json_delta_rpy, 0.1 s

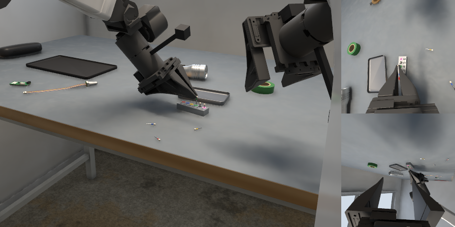R 630 -68 911, 45 68 -57, -84 54 -2, 75. L 661 110 841, 35 -54 -76, -94 -20 -29, 3. Camera 101 -252 1085, 73 55 -40, 61 -79 3

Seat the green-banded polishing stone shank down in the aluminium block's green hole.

{"left": {"rotation": {"roll": 0.2, "pitch": -0.2, "yaw": -0.3}, "grip": 0.02}}
